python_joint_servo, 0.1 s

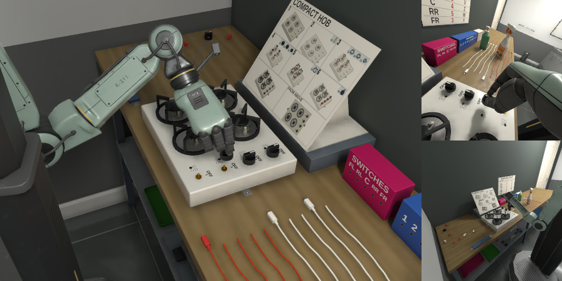R joints 70 4 118 -44 -106 83, 94 -461 929, 0 -28 -96, -97 -22 6, 0, tips 20 44 148, 23 68 150, 8 54 76, -13 51 67. Torso joints 677. Base. Camera -621 -313 1559, 76 -12 -64, -15 -99 1
arm.servo_j([1.219, 0.064, 2.065, -0.773, -1.844, 1.457])
arm.gripper.move(0.000)
arm.move_thumb(0.020, 0.044, 0.148)
arm.move_index(0.023, 0.068, 0.150)
arm.move_middle(0.008, 0.054, 0.076)
arm.move_ring(-0.013, 0.051, 0.067)
torso.move(0.677)
base.move(0.000, 0.000, 0.000)

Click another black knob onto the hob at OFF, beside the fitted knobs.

arm.servo_j([1.225, 0.063, 2.052, -0.778, -1.834, 1.474])
arm.move_thumb(0.023, 0.059, 0.143)
arm.move_index(0.024, 0.054, 0.145)
arm.move_middle(0.008, 0.053, 0.076)
arm.move_ring(-0.013, 0.051, 0.068)
